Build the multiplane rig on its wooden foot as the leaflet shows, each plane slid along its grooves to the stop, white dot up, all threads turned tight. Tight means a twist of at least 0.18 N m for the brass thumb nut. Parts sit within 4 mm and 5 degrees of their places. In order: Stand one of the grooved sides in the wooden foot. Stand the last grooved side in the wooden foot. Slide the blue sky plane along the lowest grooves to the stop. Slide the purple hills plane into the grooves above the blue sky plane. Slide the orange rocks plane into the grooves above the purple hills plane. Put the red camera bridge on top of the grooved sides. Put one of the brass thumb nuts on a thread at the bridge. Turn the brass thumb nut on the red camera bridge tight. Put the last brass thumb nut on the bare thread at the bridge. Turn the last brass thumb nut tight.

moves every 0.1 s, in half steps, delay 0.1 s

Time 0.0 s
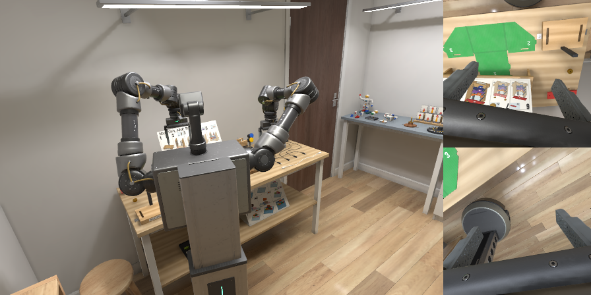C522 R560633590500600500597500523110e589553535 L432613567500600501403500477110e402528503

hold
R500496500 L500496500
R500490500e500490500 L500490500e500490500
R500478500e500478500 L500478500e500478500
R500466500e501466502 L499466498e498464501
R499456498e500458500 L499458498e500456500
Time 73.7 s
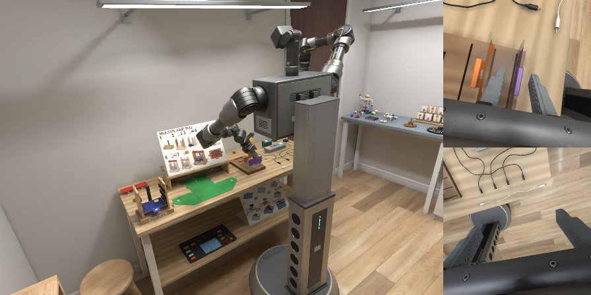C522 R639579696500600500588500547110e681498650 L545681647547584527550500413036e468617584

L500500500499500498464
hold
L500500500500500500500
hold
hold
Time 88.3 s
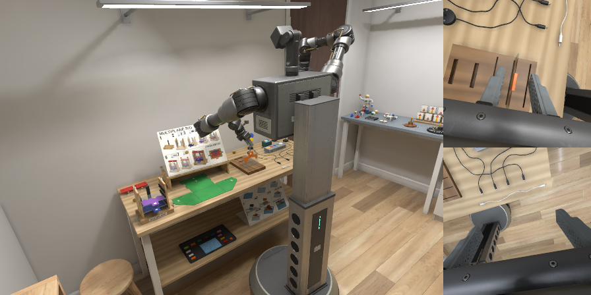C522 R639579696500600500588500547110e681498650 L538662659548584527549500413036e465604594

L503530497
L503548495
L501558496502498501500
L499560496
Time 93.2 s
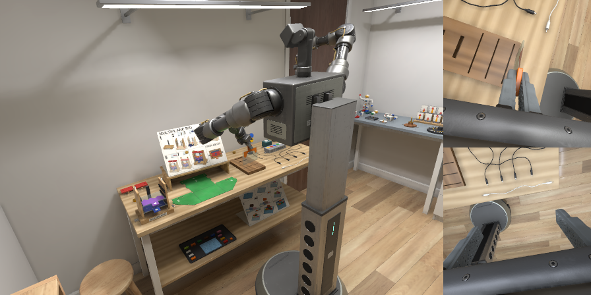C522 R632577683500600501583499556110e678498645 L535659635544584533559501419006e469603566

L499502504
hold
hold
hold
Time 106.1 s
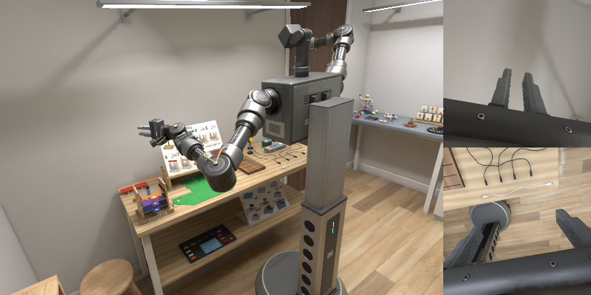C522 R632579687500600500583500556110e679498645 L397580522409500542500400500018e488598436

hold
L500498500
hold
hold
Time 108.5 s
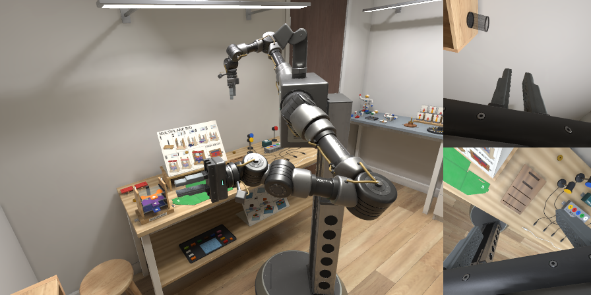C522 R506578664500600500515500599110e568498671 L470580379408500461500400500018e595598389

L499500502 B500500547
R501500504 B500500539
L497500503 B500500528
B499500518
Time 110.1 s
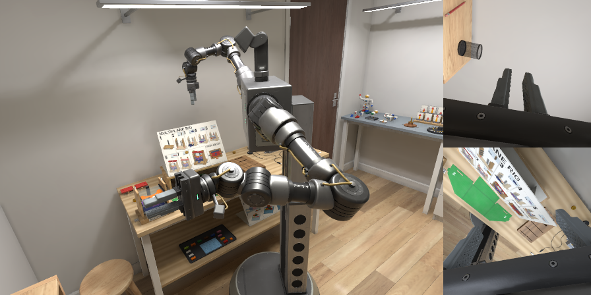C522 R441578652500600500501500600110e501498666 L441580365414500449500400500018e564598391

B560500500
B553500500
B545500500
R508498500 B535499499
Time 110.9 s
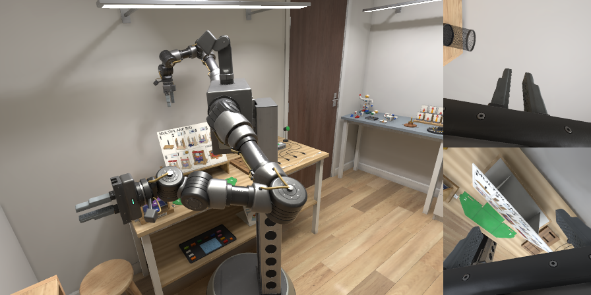C522 R410579653500600500502500600110e471498667 L410580366414500450500400500018e533598391

B499500488
B500500480
B500500473
R497502503 L493500504 B500500465
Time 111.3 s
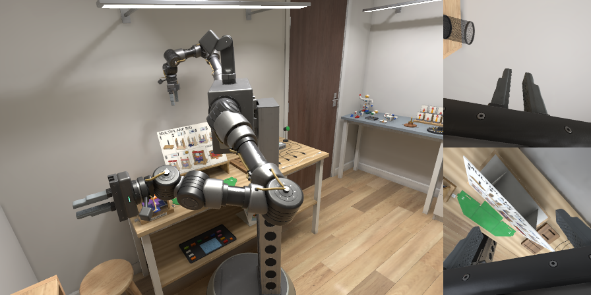C522 R418578658500600500507500600110e479498669 L402580372411500454500400500018e526598390

B500500459
B500500453
L502498501 B500500448
R502500501 B500500441
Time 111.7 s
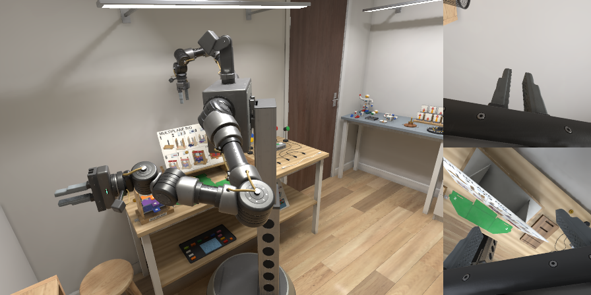C522 R436578670500600500521500598110e498498673 L381580389406500467500400500018e506598390

B500500436
B501500433
B501500429
B500500424
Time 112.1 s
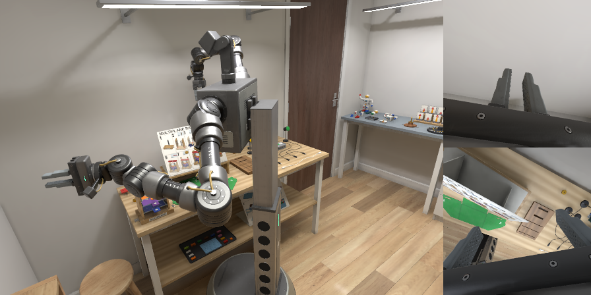C522 R460579682500600500537500593110e519498674 L357580414401500483500400500018e485598393

L501500502500502500500 B500500421
B500500420
B500500416
R500500500 B500500415
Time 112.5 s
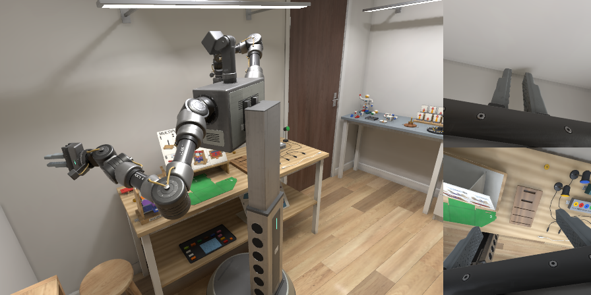C522 R502579692500600500560500580110e559498667 L331580461401500511500400500018e445598408

R502500499500502500500 B500500414
B500500414
L502498499 B500500414
B500500414
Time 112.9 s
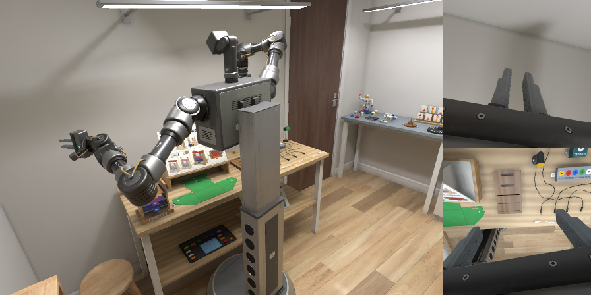C522 R543579690500600500579500561110e592498652 L319580511407500536500400500018e416598430

B500500417
B500500418
B501500420
B501500424
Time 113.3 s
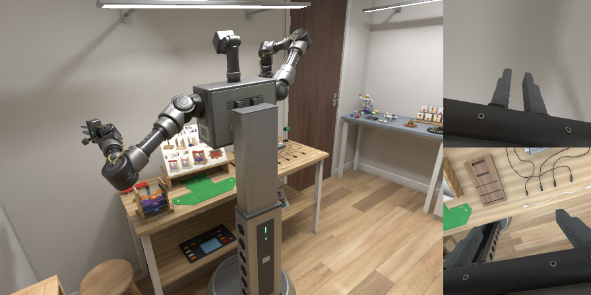C522 R580579678500600500592500540110e619498630 L319580559418500558500400500018e393598458

B500500428
B500500432
R500498500 B500500436
L499500496 B500500441
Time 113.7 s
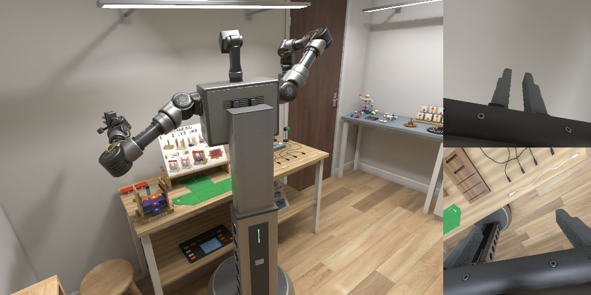C522 R608579662500600500598500520110e636498607 L329580599432500573500400500018e380598484

R498500501 B500500447
B500500453
R498500501 B500500458
L499500498 B500500464
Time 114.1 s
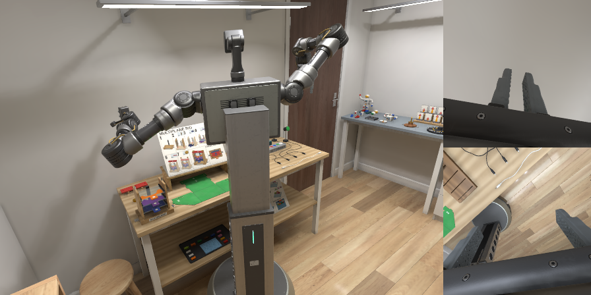C522 R626579648500600500600500506110e645498589 L340580625443500582500400500018e375598504

R498500501500498500500 B500500471
B500500479
L498500499 B500500485
R499498502 L497500497500498500500 B500500492
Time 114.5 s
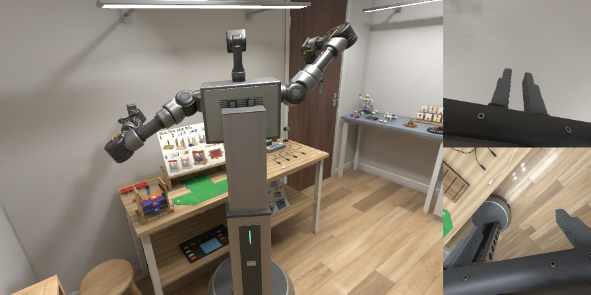C522 R633579640500600500600500500110e649498580 L347580637449500586500400500018e373598514

hold
R498500501
hold
L500500500
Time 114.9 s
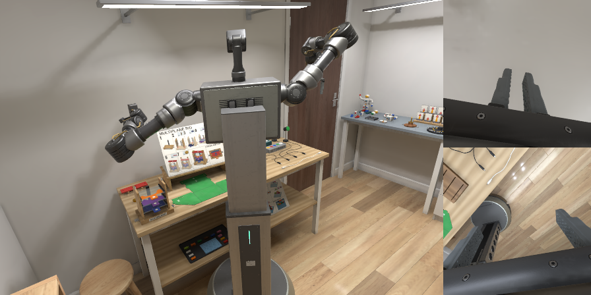C522 R634579639500600500600500499110e649498579 L347580637449500586500400500018e373598515

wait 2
L503492482500500500540e511508486
L506490463500500500540e525518470
L510508433501498498540e552536441
L514534411503494495537e576548426
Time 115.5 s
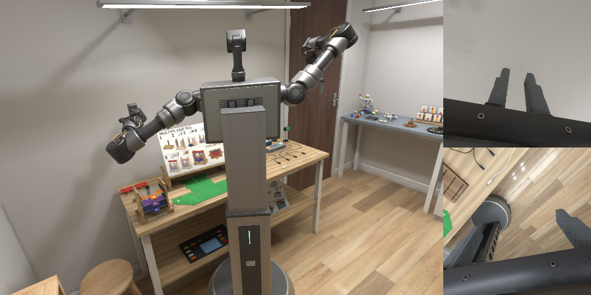C522 R633579640500600500600500499110e649498579 L347579633449500586500400500038e378601509

L509550408510482485500e593574440
L504552422517470474500e600600477
L498550444520462469500e599620525
L497548459522458467500
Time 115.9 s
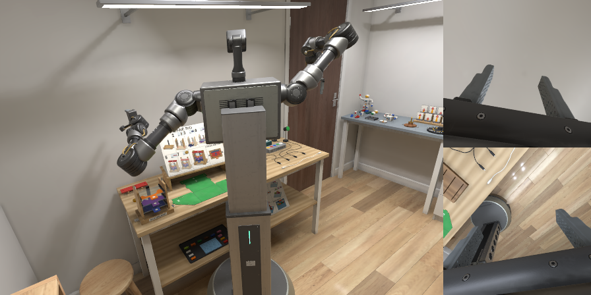C522 R634578639500600500600500499110e649498579 L349588616437500578489401491068e397619503

L494548466521458465500
L494548466521458465500
L496548466521458465500
L497548470522460467500
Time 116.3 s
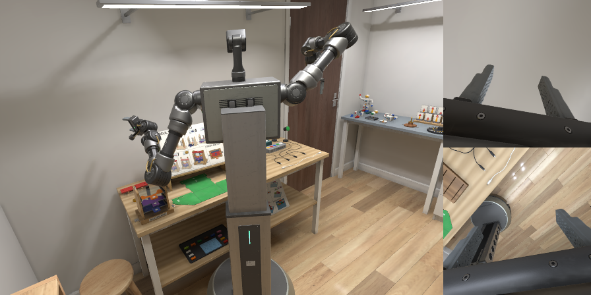C522 R633579640500600500600500499110e649498579 L348597609419507558472408472068e422646528

L495550476522462467500e671556765
L494550481520462469500e650502781
L494552481518462468500e624450785
L494556481518460468500e595408770
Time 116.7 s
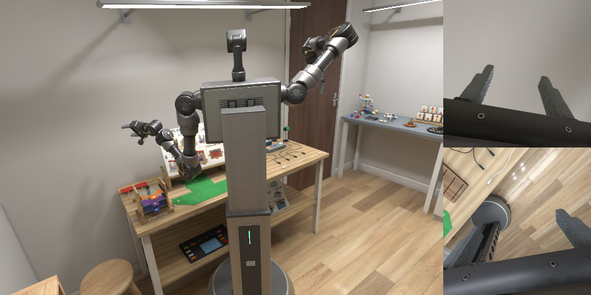C522 R634579639500600500600500499110e649498579 L347605605410517541463420453068e445653565

L493560481517460466500e565380739
L493562483519458465500
L494562485520456463500
L492564488520456463500
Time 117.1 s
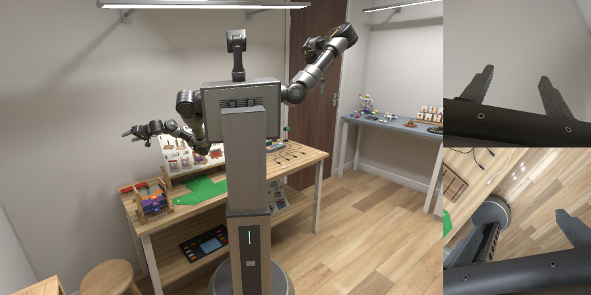C522 R634579640500600500600500499110e649498579 L347617602408535519462438432068e460628616

L491564490520456461500
L491564492520456463500
L493560498520456463500e456412563
L496558501520458463500e449416554
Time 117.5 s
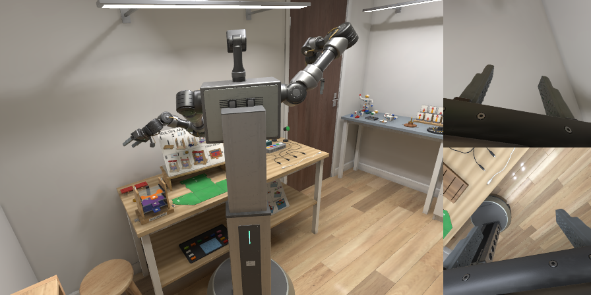C522 R634579640500600500600500499110e649498579 L345629601417556500471458414068e454611631

L495556506520458463500e440420544
L495556506521458465500
L496554507521458465500
L496554509523458464500
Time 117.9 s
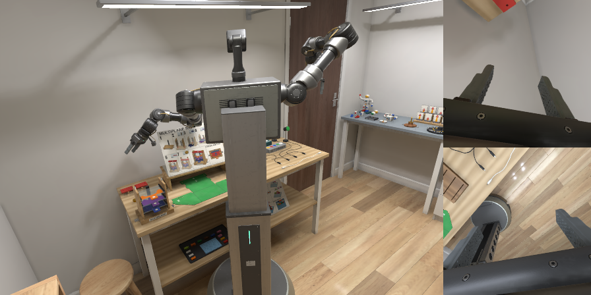C522 R634579640500600500600500499110e649498579 L344640602435575489489476404068e442597638

L495552512523460464500
L493552512521460465500
L494552514521458465500e405442496
L496550516521458465500e402430491
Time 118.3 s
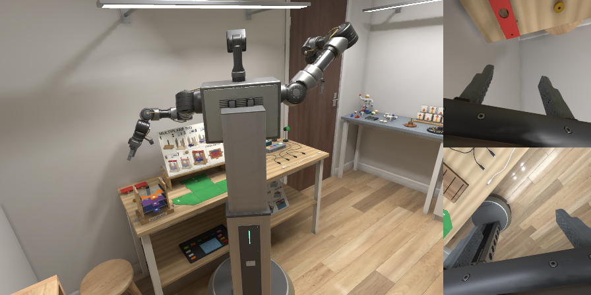C522 R634579640500600500600500499110e649498579 L343651605458590486513490401068e425587639

L497550518523460464500e396436480
L495550520523460464500e396466464
L493556521521460465500
L490566522520464467500
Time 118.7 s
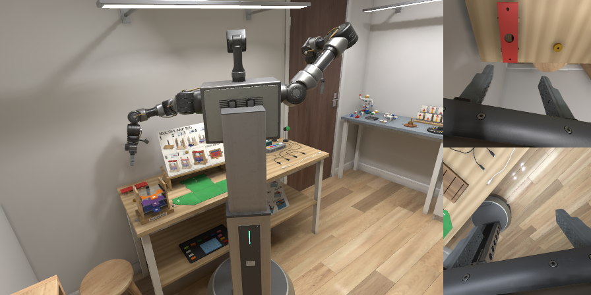C522 R634579640500600500600500499110e649498579 L342661608485598492539498408068e405579633

L484580525516472477500
L483594526511484486500
L485592521505494494500
L491576511502498499500
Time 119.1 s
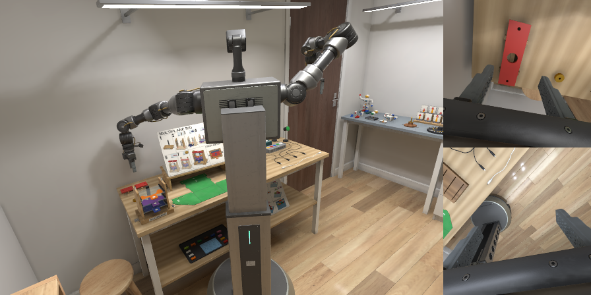C522 R633578639500600500600500499110e649498579 L339678613500600500554500416068e393585622

L495550506
L499524502
hold
L499500498
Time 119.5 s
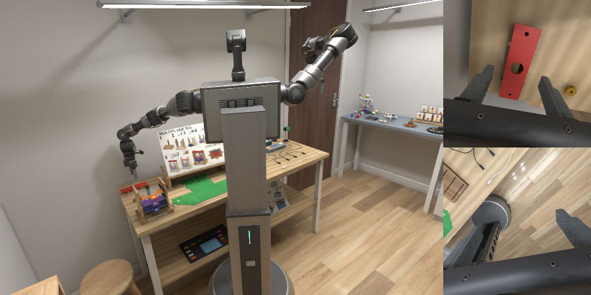C522 R634579640500600500600500499110e649498579 L339686615500600500554500416068e392589620

hold
hold
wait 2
L499500498
hold
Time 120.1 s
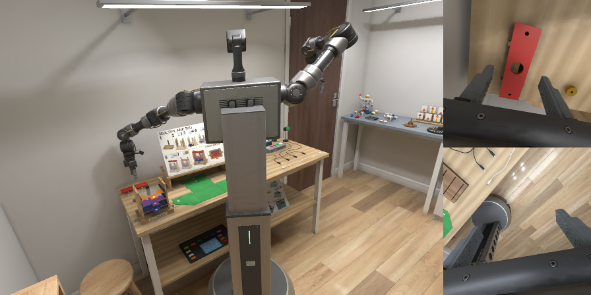C522 R634579640500600500600500499110e649498579 L338686614500600500554500416068e392589620

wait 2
L499514496
L500532494500502500500
L500552492
L498564494500504500500
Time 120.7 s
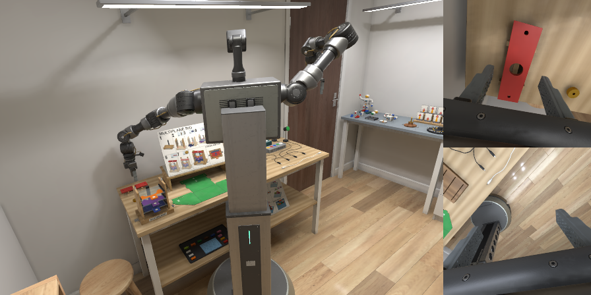C522 R634579640500600500600500499110e649498579 L339692613500600500553500415068e391593617

L497566497
L499560498e496548464
L499550498e501544466
L502538499e502538472
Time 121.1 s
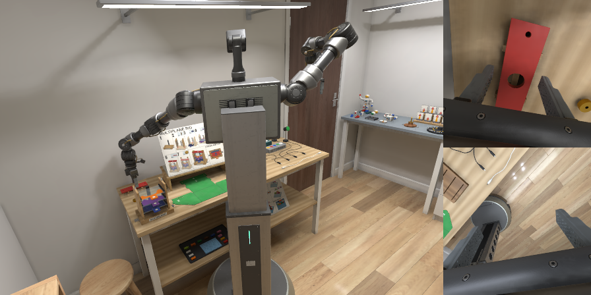C522 R633579640500600500600500499110e649498579 L338704613500600500552500415068e389602610

L500522500e503520482
Le502506493
hold
L500498500
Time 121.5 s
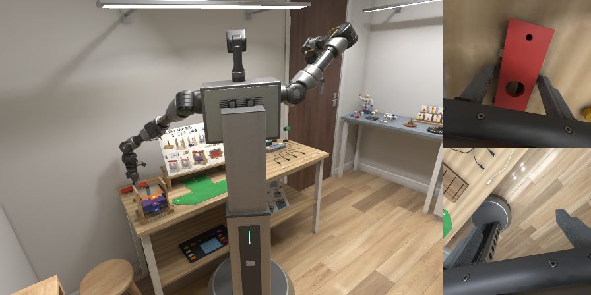C522 R634579640500600500600500499110e649498579 L338707613500600500552500415068e389605608

hold
L500500500500500500460
L500500500500500500460
L500500500500500500460
L500498500500500500460
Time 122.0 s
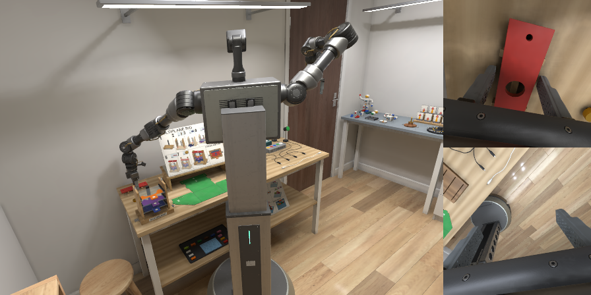C522 R634579640500600500600500499110e648498579 L338707613500600500552500415049e389605608

L500498500500500500490
L500500500500500500490
L500490500500500500490
L499472498
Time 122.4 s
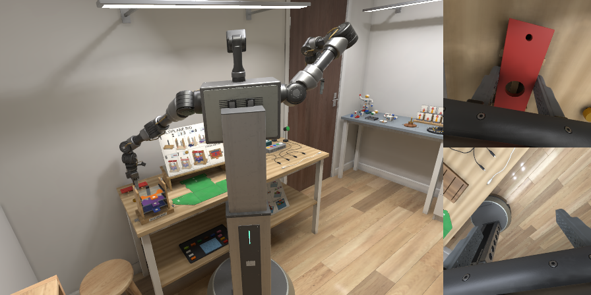C522 R633579640500600500600500499110e648498579 L338706613500600500552500415049e389604608

L502448499500494500500
L503426497498486501500
L505412494498472501500
L505408490500458500500
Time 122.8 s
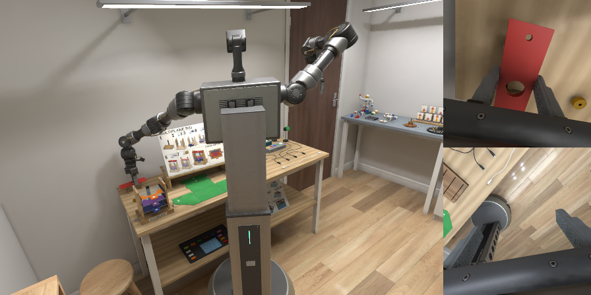C522 R633579640500600500600500499110e648498579 L338693612500600500560500420049e393597616

L509414487500448500500
L508420483500444500500e503434532
L507428481500444500500e495424526
L508432479499444498500e491422519
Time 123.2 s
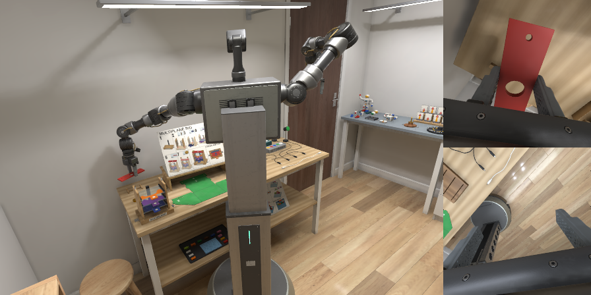C522 R634579640500600500600500499110e649498579 L340677609499600500585501447049e394584623

L512434476499442498500e492432515
L510436470498444501500e491430511
L511438468498444501500e490426507
L514440463498444501500
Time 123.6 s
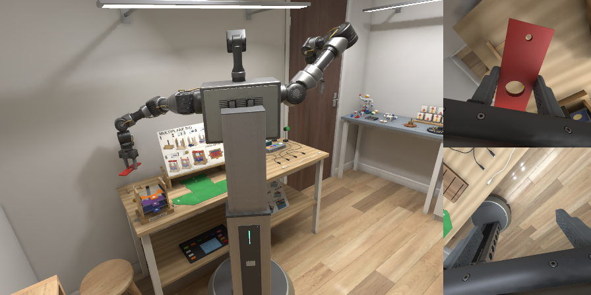C522 R634579640500600500600500499110e648498579 L342665604500600500598500482049e392570626

L515442458500442500500
L514446454500444500500
L515450450499444498500
L513454446499444498500e481444485
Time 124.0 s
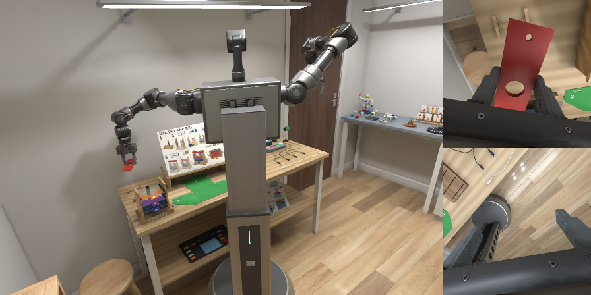C522 R634579640500600500600500499110e648498579 L345654595500600500598500521049e391560625

L513460444500444500500e477436478
L516464439500444500500e476444474
L515468437498444501500
L515470435498444499500
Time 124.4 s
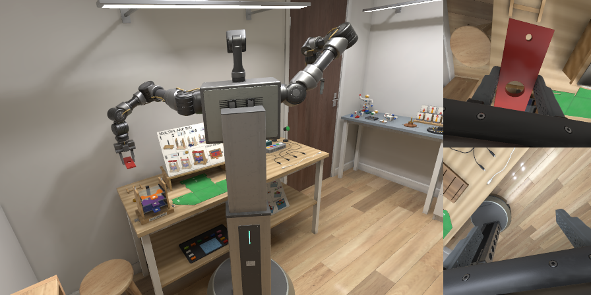C522 R634579639500600500600500499110e648499579 L348647583500600500582500557049e386549621

L515476435499444498500
L516480435500442500500
L518484432500444500500
L520488432500444500500
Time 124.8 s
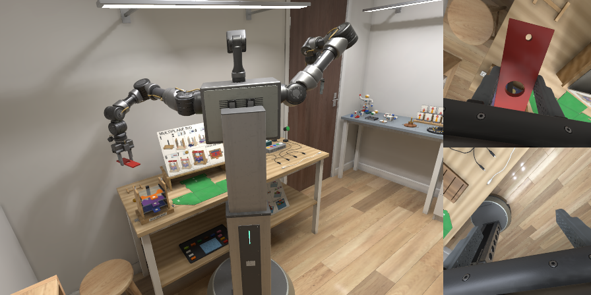C522 R633579640500600500600500499110e648498579 L351643571500600500555500584049e381546615

L524494431499444498500
L529500433498442499500
L532504437498444501500
L535508440500444500500
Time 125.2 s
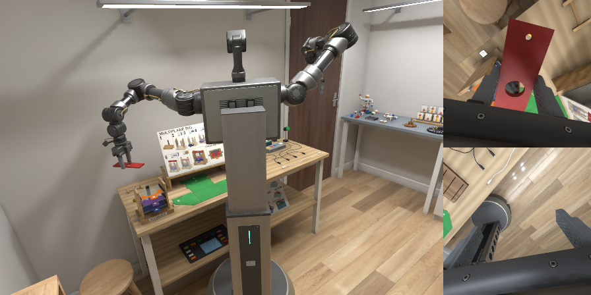C522 R634579639500600500600500499110e648499579 L356642558501600500519500598049e375545608

L540514443500444500500
L545518447500444500500
L549522453499444498500
L554526455499442498500
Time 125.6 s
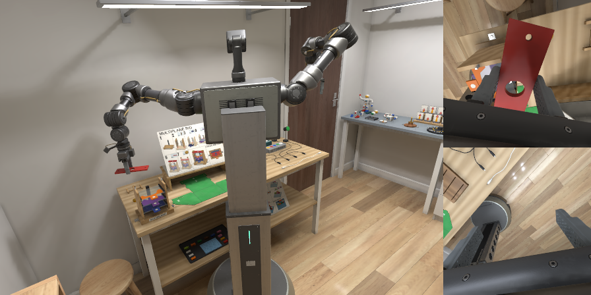C522 R634579639500600500600500499110e648499579 L365646547501600501481500598049e370548600

L561534457500446500500
L571544457498452501500
L566546462500466500500
L552542472499480498500
